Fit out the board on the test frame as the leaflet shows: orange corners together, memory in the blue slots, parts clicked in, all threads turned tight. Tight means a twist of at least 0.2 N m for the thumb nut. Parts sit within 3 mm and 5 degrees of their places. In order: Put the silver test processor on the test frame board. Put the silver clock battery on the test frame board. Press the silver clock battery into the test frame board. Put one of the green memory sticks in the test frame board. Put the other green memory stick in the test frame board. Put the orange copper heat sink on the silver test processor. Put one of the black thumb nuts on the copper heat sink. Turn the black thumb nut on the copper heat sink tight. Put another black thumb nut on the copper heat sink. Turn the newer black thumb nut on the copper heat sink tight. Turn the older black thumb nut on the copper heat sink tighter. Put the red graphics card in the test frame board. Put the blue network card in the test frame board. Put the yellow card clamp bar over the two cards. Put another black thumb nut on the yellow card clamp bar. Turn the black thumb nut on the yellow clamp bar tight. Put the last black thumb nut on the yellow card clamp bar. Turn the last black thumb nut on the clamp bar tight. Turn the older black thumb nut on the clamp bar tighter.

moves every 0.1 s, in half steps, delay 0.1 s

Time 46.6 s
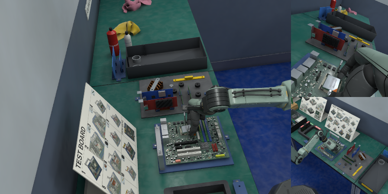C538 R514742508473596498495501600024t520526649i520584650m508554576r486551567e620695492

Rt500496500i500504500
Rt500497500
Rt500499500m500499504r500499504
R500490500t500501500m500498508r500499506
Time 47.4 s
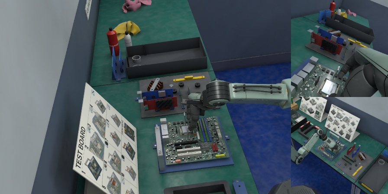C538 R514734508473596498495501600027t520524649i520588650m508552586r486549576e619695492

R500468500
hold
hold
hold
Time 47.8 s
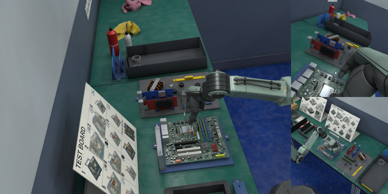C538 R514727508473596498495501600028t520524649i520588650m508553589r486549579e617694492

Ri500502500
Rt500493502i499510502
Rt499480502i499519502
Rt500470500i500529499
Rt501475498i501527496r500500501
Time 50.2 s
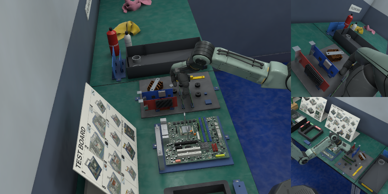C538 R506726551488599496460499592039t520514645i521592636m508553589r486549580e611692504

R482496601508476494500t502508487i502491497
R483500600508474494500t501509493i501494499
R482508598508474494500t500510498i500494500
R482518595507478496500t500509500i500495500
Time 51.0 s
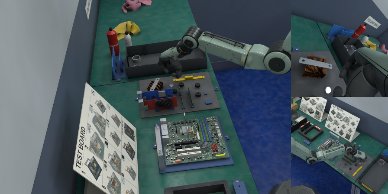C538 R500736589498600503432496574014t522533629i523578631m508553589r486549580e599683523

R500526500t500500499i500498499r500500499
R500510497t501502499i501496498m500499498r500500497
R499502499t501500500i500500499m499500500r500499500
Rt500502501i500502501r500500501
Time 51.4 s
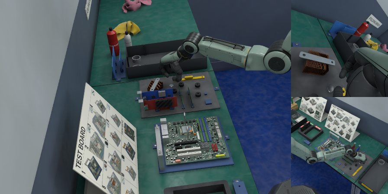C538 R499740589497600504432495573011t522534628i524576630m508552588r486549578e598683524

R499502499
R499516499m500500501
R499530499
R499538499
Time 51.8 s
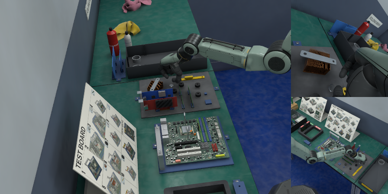C538 R499743589497600504432495573011t522535629i524578631m508553589r486549580e598683524

R499536499
R501528499
R501518499
R500510500
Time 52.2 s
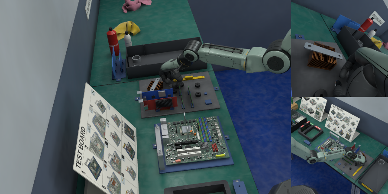C538 R499750589497600504432495573011t522535629i524578631m508553590r486549580e598683524

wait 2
Rt500501500i500498500
Rt500505500i500495500
Ri500494500
Ri500494500
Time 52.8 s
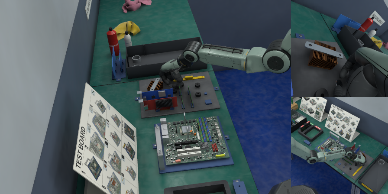C538 R499750589497600504432495573010t522535629i524576631m508553590r486549580e597682524

Ri501494500
Ri501494500
Rt500497499i500499499
Rt501500498i501497498m500500498r500500498
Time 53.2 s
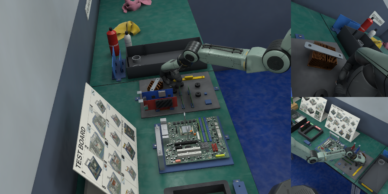C538 R499750589497600504432495573004t522539629i524571632m508553590r486549580e597682524

R503500497t501502498m500500496r500500496
R501480499i501496498
R500454500t500503499m500500496r500500496
R500430500500498500500t500504499m500500496r500500497
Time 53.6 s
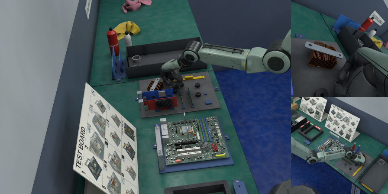C538 R499749589497600504432495573005t523538628i525570631m508553586r486549577e598683524

R501418490499496499500t500503499i500496499r500500497
R503430459499490499500t500504499m500500496r500501497
R506454426499482499500m500500496r500501497
R509478406499478499500r500501497
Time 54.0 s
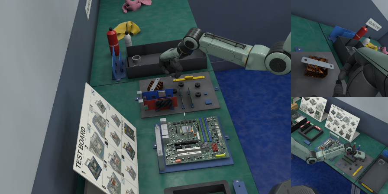C538 R499733585497600504429495571005t523538629i524570631m508553582r486549573e600684522

R510490399500476500500i501496498m500501497r500501498
R510498396499474499500
R510500396499474499500
R510500396499476499500
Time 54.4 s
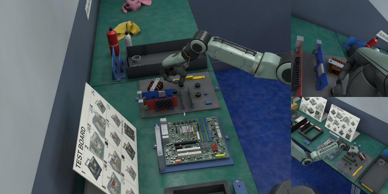C538 R501730564496600503418495557005t522538629i524570631m508554578r486550570e608690513

R510498396499476499500
R508498395497474500500
R510498394497474500500
R510498396499474499500
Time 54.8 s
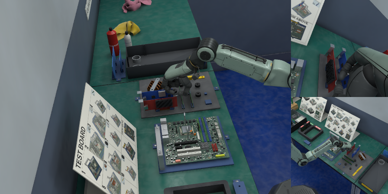C538 R503729541496600503409495541005t522538629i524570631m508554577r486551570e615693506

R510498396499474499500
R508500395497474500500
R508498395497474500500
R510498396499474499500
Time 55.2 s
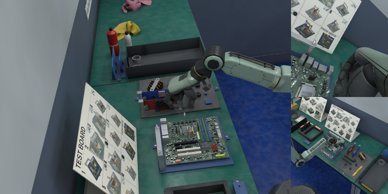C538 R505729518496600502403495523005t522538629i524570631m508554577r486551570e620695500

R510498396500474500500
R510502396499476501500
R508512404497476500500
R506538432499482499500
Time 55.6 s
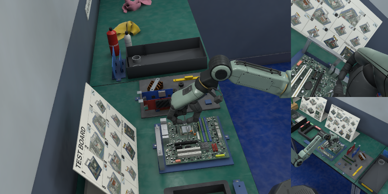C538 R507728496495600502400495504005t522538629i524570631m508554577r486551570e623696497

R503564462499490499500
R502566483
R501550496
R501528501
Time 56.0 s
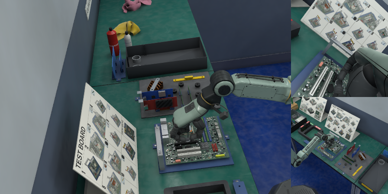C538 R508739485496600501400496495005t522538629i524570631m508554577r486551570e625696495

Rt500503499
Ri500497498m500499501
Rt499502499m500499502r500500501
Rm500499503r500499502
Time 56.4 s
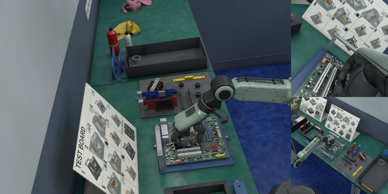C538 R509743485496600500400496495005t522537629i524570631m508554578r486551570e626697495

R497502500m500500503
R496506499t500503499r500499502
R499510499
R500512500
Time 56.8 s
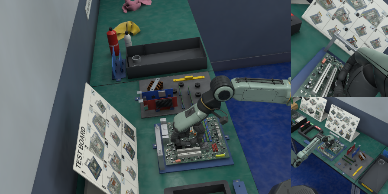C538 R508743485496600500400496495005t522537629i524570631m508553581r486550572e626696495

R500510500
R500506500
R500504500
hold
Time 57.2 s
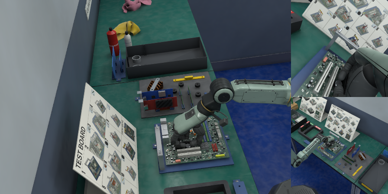C538 R508746485496600500400496495005t522537629i524570631m508553581r486549573e626696495

hold
Rt500502499i500499500m500500501
Rt500501500
Rt500499500i500501500m500500499
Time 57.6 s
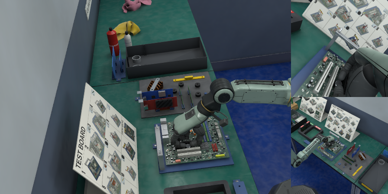C538 R508746485496600500400496495005t522537629i524570631m508553582r486549573e626696495

Rm500500499
Rt500498500i500502500
Rt500498500
Rt500497500i499504500
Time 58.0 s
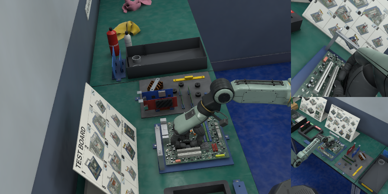C538 R508746485496600500400496495007t522536629i524570630m508553581r486549573e626696495

Rt500499500
R500498500t500501500i499504500
R500488500i499503501
R497476500t500501500
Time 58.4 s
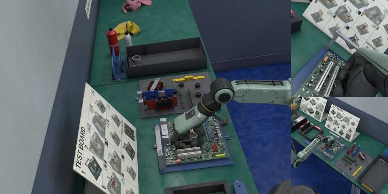C538 R508745485496600500400496495009t522535629i524574630m508553581r486549573e626697495

R499468499i500502501m500500504r500499503
R500464500t501501500i500501500m500500506r500499505
R501476501m500500507r500499505
R500492500m500500505r500500504
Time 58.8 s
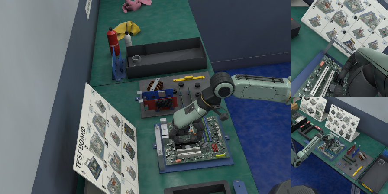C538 R508738485495600500400495495009t522536629i524576631m508553585r486548576e626696495

hold
hold
Rm500500501r500500501
Rt515506503i499507504m500500506r500500502
Rt541526499i498542511m498513538r500499519
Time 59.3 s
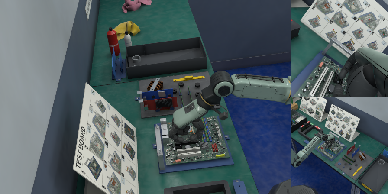C538 R508738485496600500400496495008t522537629i524576631m508552589r486548579e625696495

Rt554547486i505576500m496565560r496530556
Rt543562469i506581482m498617535r492591556
Rt511564460i510555474m500617494r492617522
Rt489547468i505526480r495597480
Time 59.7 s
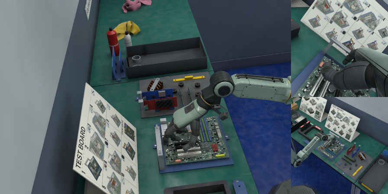C538 R508738485496600500400496495031t579579619i525646636m504612652r483576636e625696495

Rt485525482i504507494m501516489r499544481
R470488497499496504500t491504498i498493507m500498501
R466486498t497482512i494455529m499451518r499502498
Rt490464517i492419530m500400496r502452492
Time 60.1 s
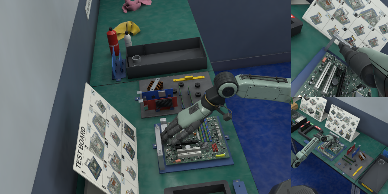C538 R512740485498600500400498497024t570624588i530664624m506670635r481629645e627697495

Rt476449512i495408518m502392456r505424454
Rt465448498i499438502m503431445r506432435
Rt471463495
Rt484480494i500493498m501497489
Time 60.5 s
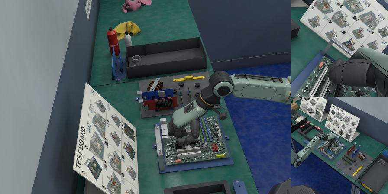C538 R508738485496600500400496495000t546575604i522570652m507555605r485552605e625696495

Rt494495496i500496499m500499493r500500494
R500502500t496497498i500498500m500500494
R504508498510500495500t497498498i500497500
R510512498517500491500i501495499
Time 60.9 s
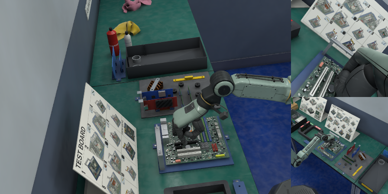C538 R508738485496600500400496495000t530555597i523563650m508552591r486549580e625696495

R507512498513500495500
R503514500
R500514500501500499500
R500514500i500499500
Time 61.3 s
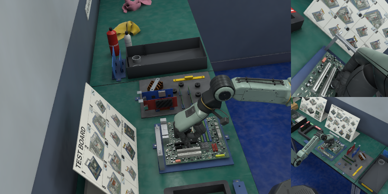C538 R509741485499600508400499495000t528553596i523558649m508552590r486549580e625696494

R503518500
R503522500i499502500
hold
Ri499503501
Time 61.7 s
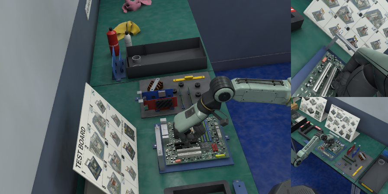C538 R509742485499600508400499495000t527553596i524555648m508552590r486549580e624696494

R503506500t500501500
R504492501
R501472501i499503501
R500448500i500501500
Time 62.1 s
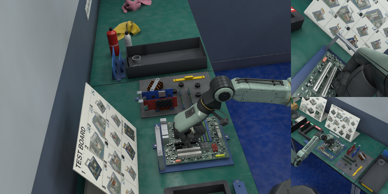C538 R509741485500600509400500495000t527553597i523558649m508552590r486549580e624696494

R501436499i500499500
R500438500
R499462499
R499488499
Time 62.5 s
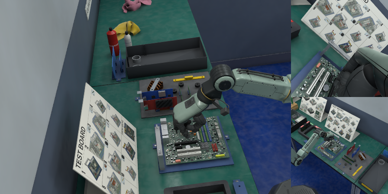C538 R510729485499600509400500495000t527553597i523558649m508552590r486549580e622696494

hold
hold
R501500501
Rt499500509i499510503m500500505
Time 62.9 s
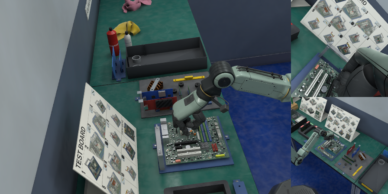C538 R509727485500600509400500495000t527553597i523558649m508552590r486549580e621695494

Rt498492532i500526505m499502523
Rt494465550i501546504m498526549
Rt493437541i507554499m500564553
Rt495443520i506540497m501562535
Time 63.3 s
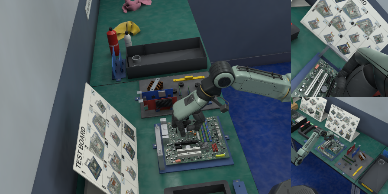C538 R510727485500600509400500495003t525545628i523580654m507555615r486549580e621696494

Rt498467501i506524495m502543510
Rt500488497i503510497m501521500
hold
hold
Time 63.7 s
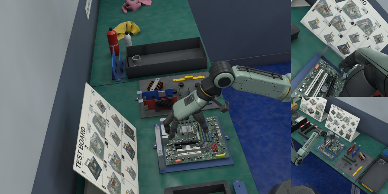C538 R510727485500600509400500495111t520490648i530621650m508619650r486549580e621696494

hold
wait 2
R500500506t500503501i501502500
R502496532t500509501i501498500m500496500
R506492563497500500500t500512501i500494500m500493500
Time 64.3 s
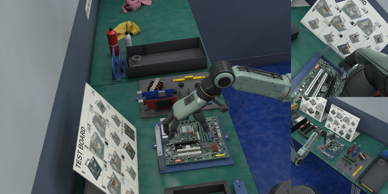C538 R510727486500600509400500495115t520487648i530622650m508625650r486549580e621696494

R511492590t499512500i500491500m500490500
R513490603497500500500t499511500i500490500m500489500
R512488607497500500500t499511500i500490500m500489500
R512490607497500500500t500511500i500490500m500489500
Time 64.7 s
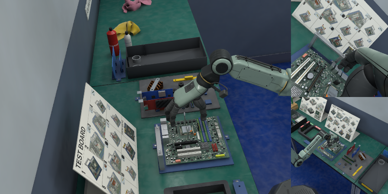C538 R512725504499600506400500494093t519502649i531613650m508615650r486549580e623696498

R513490606497502500500t500511500i500490500m500489500
R513490606496502499500t500511500i500490500m500489500
R513490609t500510500i500489500m500489500
R512490607499500499500t500509500i500489500m500489500
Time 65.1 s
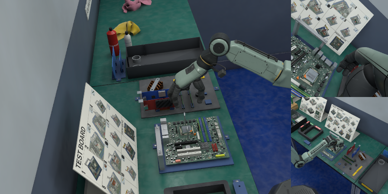C538 R515723527499600503400500495066t519515649i531600650m508601650r486549580e621695504

R513492606499500499500t500508500i500489500m500489500
R512496604499500499500t500508500i500489500m500489500
R510514594499500499500t500509500i500489500m500489500
R508532579t500509500i500489500m500489500
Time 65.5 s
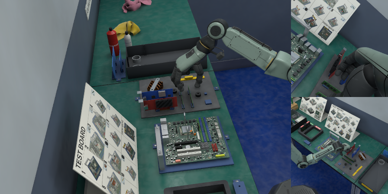C538 R517722551500600501400500494042t519526649i531586650m508588650r486549580e616693514

R507542551500502500500t500510500i500493500m500488500
R504542523t500509500i500493500m500495500
R502526504t500504500m500495500
Rt500503500
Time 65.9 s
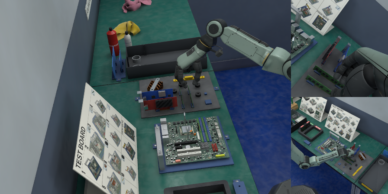C538 R519730563500600500400500495019t519537649i531575651m508574650r486549580e615691518

Rt500503499i500497499m500496499r500500499
Rt500501500i500499500m500499500r500499500
R500502500t500501500
R500516500
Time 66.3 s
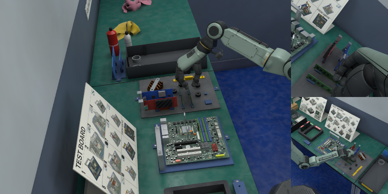C538 R519731563500600500400500495012t519540648i531571650m508571649r486549579e616692518

R499530501
R499538501r500501500
R500536500
R501528499
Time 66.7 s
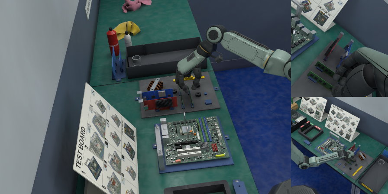C538 R519736563500600500400500495012t519540649i531572651m508572650r486548580e616692518

R500518500
R500508500
R500502500
hold
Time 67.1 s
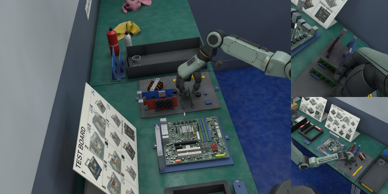C538 R519741563500600500400500495012t519540649i531572651m508572650r486549580e616692517

R500500500500498500500
hold
hold
Rt500502500i500496500m500498500
Rt500505500i500493500m500495500
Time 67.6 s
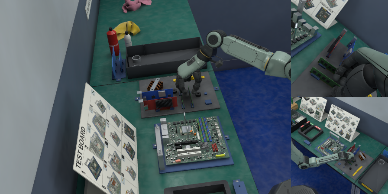C538 R519741563500600500400500494012t519540649i531572651m508572650r486549580e616692517

Rt500505500i500493499
Rt500505500i500493499m500495500
Rt500505500m500495500
Rt500501500i500499500m500499500
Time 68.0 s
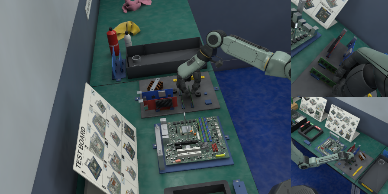C538 R519741563500600500400500494002t519545649i531565650m508567650r486549580e616692517

Rt501506497i499497498m500498498r500500499
Rt501512495i498494497m500496497r500500496
R501498499t502516494i498492496m500494496
R503478494t501514495i498492497m500495497r500500496
